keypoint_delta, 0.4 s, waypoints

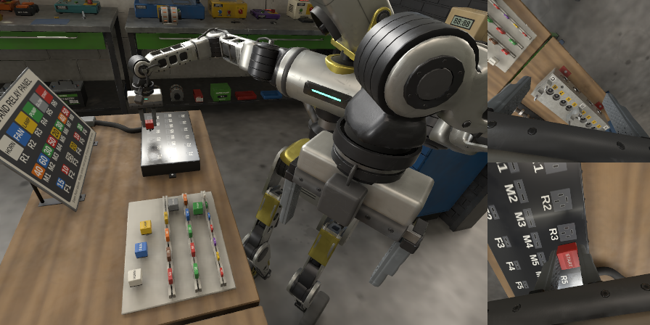R -310 543 889, 1 100 -1, -94 0 -33, 27. L 124 267 198, 0 100 0, 75 0 -66, 110. Base. Camera 634, 5 62 78, 100 -8 0

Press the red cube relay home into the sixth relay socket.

R470500599475500492525500512 L500500500 B500500501
